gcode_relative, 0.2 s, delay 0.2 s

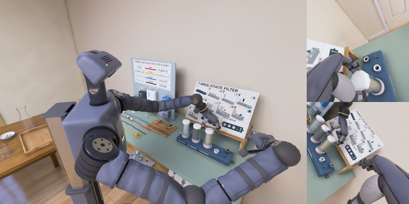R 697 -141 260, 29 31 -91, 22 90 38, 96, tips 15 -12 123, 21 106 124, 4 106 125, -13 107 122, -28 104 102. L 648 159 165, -1 1 -100, -86 51 1, 45, tips 16 -15 124, 24 -75 125, 6 -76 125, -10 -40 60, -21 -40 54. Base. Camera 213 -602 742, 9 91 -41, 99 -12 -3

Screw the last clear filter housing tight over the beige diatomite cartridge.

T2 G91 G1 X-0.2 Y0.3 Z-0.2 A0.1 B-0.1 C-14.7 S30.4
T2 M100 (thumb) 0.6 -10.8 -5.0
T2 M100 (index) -0.4 5.9 -1.6
T2 M100 (middle) -0.6 5.8 -2.3
